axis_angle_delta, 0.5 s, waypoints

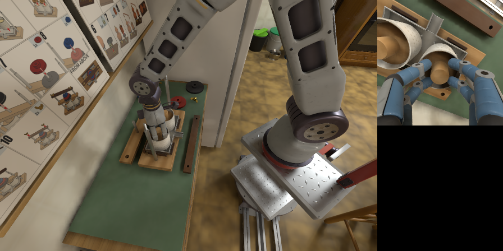R 641 -309 136, 0 -1 -100, 19 98 -1, 27, tips 19 -22 147, 18 22 147, -18 21 147, -18 -22 147. Base. Camera 742 97 688, -31 -53 -79, -86 51 0

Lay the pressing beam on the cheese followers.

position: 2.0 -3.3 3.0; rotation: -0.03 -0.18 -0.98 36.4; gripper: 5.7; thumb: 0.0 -1.5 0.0; index: 0.0 1.6 0.0; middle: 0.0 1.6 0.0; ring: 0.0 -1.5 0.0
